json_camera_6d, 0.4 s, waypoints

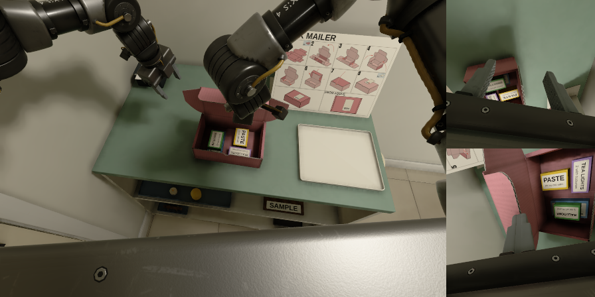R 65 -124 617, 10 -10 99, -15 98 11, 0. L -173 -208 707, 19 32 93, 49 -85 20, 73. Base. Camera 730, 0 -49 -87
{"right": {"position": [0.065, -0.124, 0.617], "rotation": [0.983, 0.160, -0.085, -0.151, 0.982, 0.110], "gripper": 0.000}, "left": {"position": [-0.173, -0.208, 0.707], "rotation": [-0.851, -0.420, 0.315, 0.491, -0.849, 0.195], "gripper": 0.073}, "base": [0.000, 0.000, 0.000]}

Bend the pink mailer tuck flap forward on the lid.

{"right": {"position": [0.067, -0.109, 0.659], "rotation": [0.984, 0.156, -0.085, -0.144, 0.981, 0.133], "gripper": 0.000}, "left": {"position": [-0.169, -0.214, 0.713], "rotation": [-0.866, -0.394, 0.309, 0.464, -0.863, 0.199], "gripper": 0.072}, "base": [0.000, 0.000, 0.000]}
